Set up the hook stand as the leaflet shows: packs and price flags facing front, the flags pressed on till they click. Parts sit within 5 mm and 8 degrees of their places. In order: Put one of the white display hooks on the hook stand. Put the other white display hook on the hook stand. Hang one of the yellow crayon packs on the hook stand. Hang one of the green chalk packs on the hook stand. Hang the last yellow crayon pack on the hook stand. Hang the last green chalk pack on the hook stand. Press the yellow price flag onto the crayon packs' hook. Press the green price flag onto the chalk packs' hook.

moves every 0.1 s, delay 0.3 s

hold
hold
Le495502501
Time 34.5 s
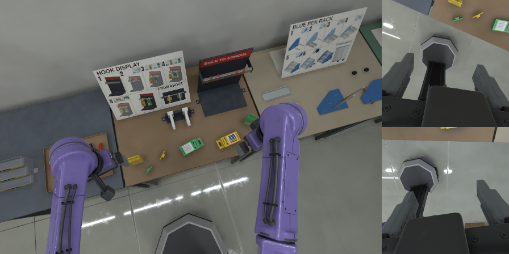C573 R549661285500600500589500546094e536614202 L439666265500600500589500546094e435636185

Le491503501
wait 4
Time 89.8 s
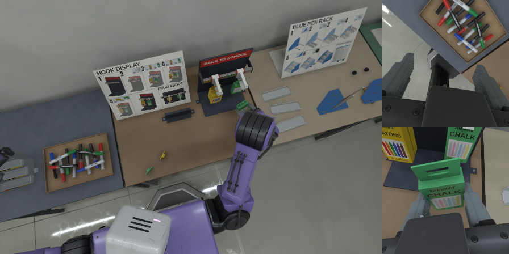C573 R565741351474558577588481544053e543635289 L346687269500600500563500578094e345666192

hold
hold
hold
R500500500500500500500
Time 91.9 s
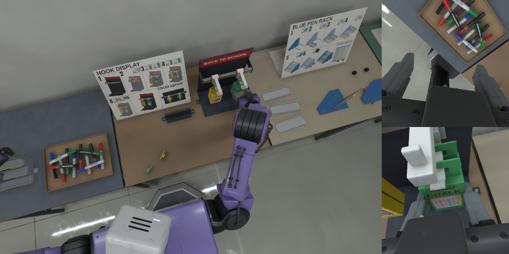C573 R562742373477553581596500527053e543643295 L346688269500600500563500578094e345666192

R500499500500500500516
hold
hold
hold
R500499498
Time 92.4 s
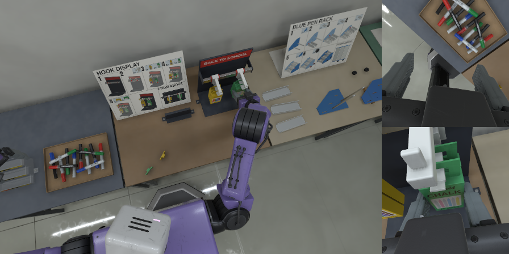C573 R562742373477553582596500527068e543643295 L346688269500600500563500578094e345666192

R503493489
R504486476
R496482460498498496500
R481484450495496493504
R461491447491493488500
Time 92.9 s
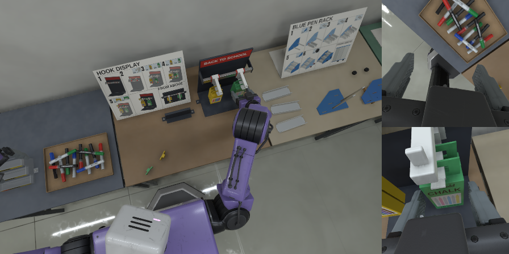C573 R562741372477553582596500527069e543642294 L346688269500600500563500578094e345666192

R446500449487491485500
R435507453485489483500
R432512455485488483500
R432513455485487484500e447487462
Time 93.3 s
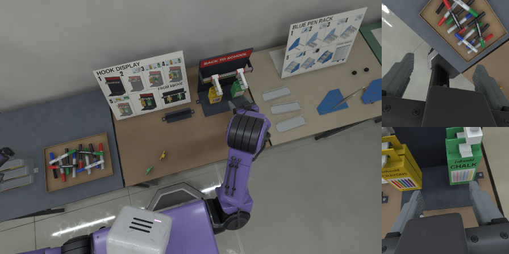C573 R555736355478560577594493532073e536632286 L346687269500600500563500578094e345666192

R433514454484487484500e472483459
R433513455483486485500e495479460
R432512455483485486500e506482467
R432511456483484487500e515485478
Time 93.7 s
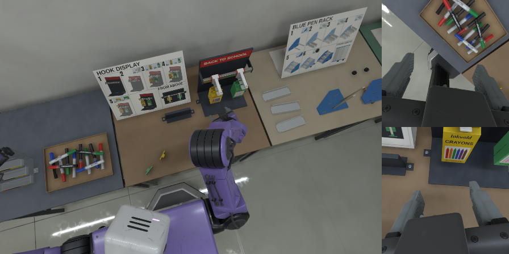C573 R531739339483577562586482547073e513626275 L345688269500600500563500578094e345666192

R431512455483484488500
R431511456483484489500
R430510456483483490500e535504527
R431510456483483491500e524513537
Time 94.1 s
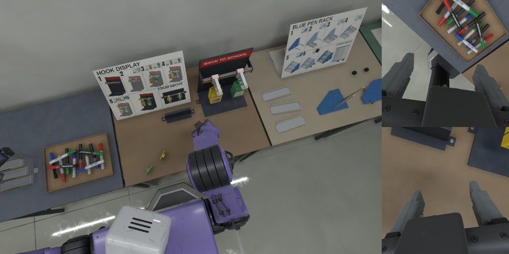C573 R508744323488590543573479565073e511620262 L346687269500600500563500578094e345666192

R432512456482483492500e506522541
R435516457482483493500e493529544
R440521461483484494500e482534541
R456525471486487496500
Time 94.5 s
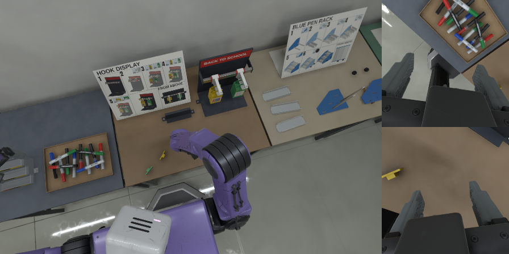C573 R485748308494597522556485581073e520621268 L346687269500600500563500578094e345666192

R473527481490491498500
R488520490
R496510496497498500500
hold
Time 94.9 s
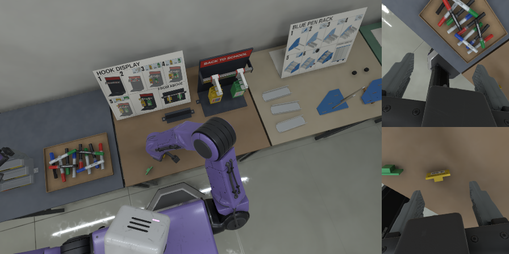C573 R466755296500600504540497591073e515631282 L345688269500600500563500578094e345666192

R499500499
hold
R500502500
R500513501500503500500
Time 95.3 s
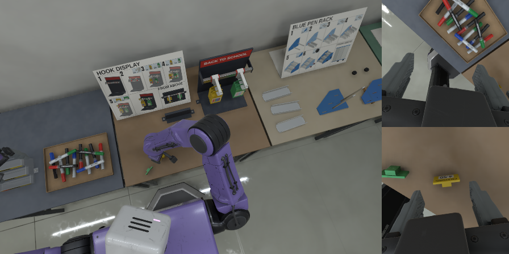C573 R464759294500600500538500593073e512636286 L346687269500600500563500578094e345666192

R501524502500506500500
R501531501501506500500
R500530501
R500524500
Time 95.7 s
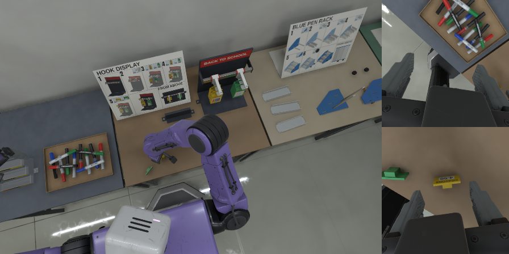C573 R464761294500600500539500592073e512636286 L346687269500600500563500578094e345666192

R500517500
R501510500
R501506500500500500460
R500503500500500500460
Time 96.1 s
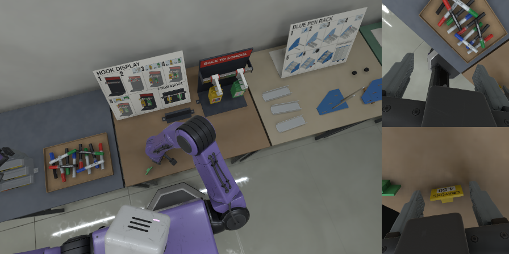C573 R464771295500600500543500590073e504642287 L346688269500600500563500578094e345666192

R500501500500500500460
R500501500500500500490
R500499500500500500490
R500488500500500500490
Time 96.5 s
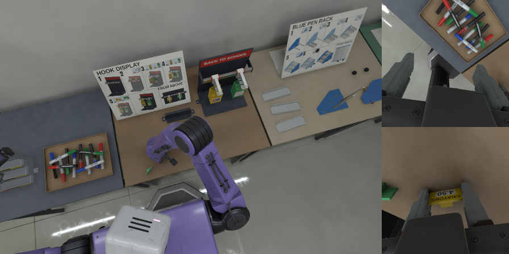C573 R464773295500600500543500590049e502644287 L346687269500600500563500578094e345666192

R502475502500498500500
R510459506500492500500e539477500
R520450511500484500500
R533448520500473500500
R543450527500464500500
